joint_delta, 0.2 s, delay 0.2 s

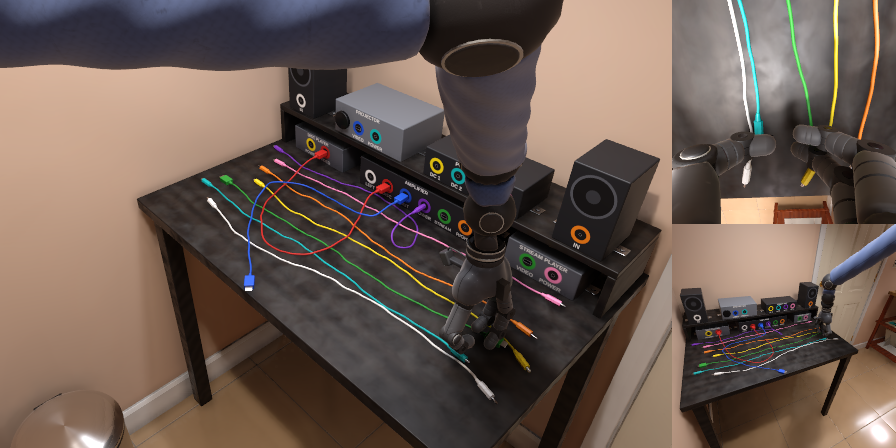R joints 64 102 -111 84 -49 5 135, 225 -980 23, -9 -5 -99, 49 -87 0, 18, tips 0 -21 159, 15 19 160, -15 20 178. Torso joints 830. Base. Camera -411 -650 775, 80 -10 -60, -12 -99 1

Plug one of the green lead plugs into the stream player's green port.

R500505508504493498498511t500496500i500504500m500519495 B500500500
